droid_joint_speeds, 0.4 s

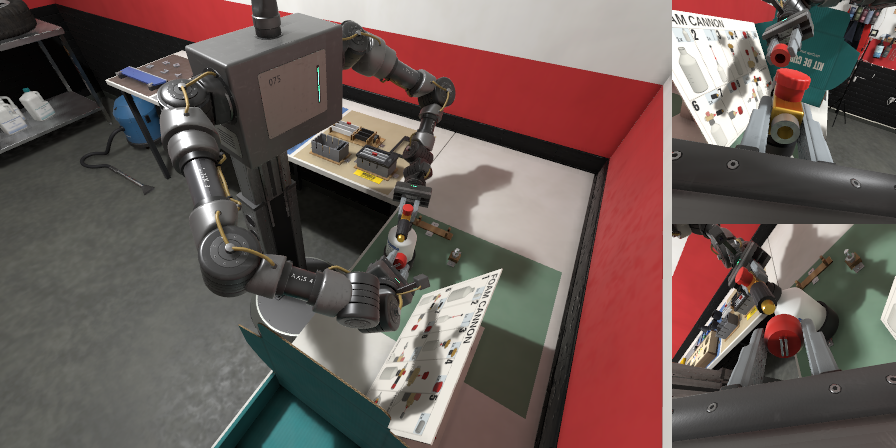R joints 73 27 -92 67 -45 54 69, 545 -64 241, -33 87 -36, 82 7 -57, 37. L joints 45 51 -100 110 27 13 -132, 455 103 221, 43 -90 0, -90 -43 0, 26. Torso joints 920. Base. Camera 775 -519 907, -48 49 -73, 72 69 -1

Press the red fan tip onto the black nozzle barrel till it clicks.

[-0.18, -0.19, -0.27, -0.44, 0.60, 0.77, -1.00, 0.75, 0.00, 0.00, 0.00, 0.00, 0.00, 0.00, 0.00, 1.00, 0.000, 0.000, 0.000, 0.000]
